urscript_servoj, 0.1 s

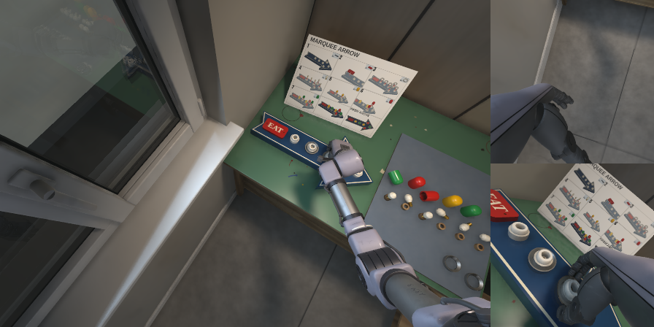R joints 4 15 70 -9 -43 41, 479 -444 855, 0 0 -100, 84 -54 0, 55, tips 15 11 124, 24 81 126, 5 81 126, -12 43 56, -28 40 50. L joints -34 0 51 6 -32 0, -168 256 660, -79 -9 -61, -61 -3 79, 96, tips 15 12 123, 26 -105 124, 5 -106 125, -16 -106 122, -40 -102 103. Torso joints 646. Base. Camera 214 -15 1733, 35 -10 -93, -27 -96 0
servoj([0.0703, 0.2532, 1.2131, -0.1541, -0.7500, 0.7109]) # right
rq_move(109) # right
set_thumb([0.015, 0.011, 0.124]) # right
set_index([0.024, 0.081, 0.126]) # right
set_middle([0.005, 0.081, 0.126]) # right
set_ring([-0.012, 0.043, 0.056]) # right
set_little([-0.028, 0.040, 0.050]) # right
servoj([-0.6017, 0.0012, 0.8849, 0.1059, -0.5543, -0.0056]) # left
rq_move(0) # left
set_thumb([0.015, 0.012, 0.123]) # left
set_index([0.026, -0.105, 0.124]) # left
set_middle([0.005, -0.106, 0.125]) # left
set_ring([-0.016, -0.106, 0.122]) # left
set_little([-0.040, -0.102, 0.103]) # left
set_torso([0.646])
set_base([0.000, 0.000, 0.0000])

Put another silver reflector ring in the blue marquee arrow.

rq_move(77) # right
set_thumb([0.015, 0.006, 0.124]) # right
set_index([0.024, 0.086, 0.125]) # right
set_middle([0.005, 0.087, 0.126]) # right
set_ring([-0.012, 0.040, 0.062]) # right
set_little([-0.027, 0.038, 0.056]) # right
